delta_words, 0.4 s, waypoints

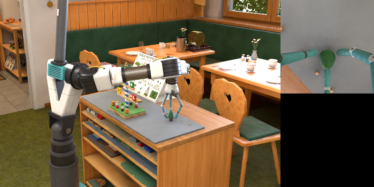R 182 824 2007, 0 100 0, -87 0 50, 46, tips 0 -30 200, 25 15 200, -26 14 200. Base. Camera 1628, 0 32 95, 100 0 0

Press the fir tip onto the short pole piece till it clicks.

R left 1 up 1 tipaway 0 close 11t500505500i495497500m505497500 B500500500
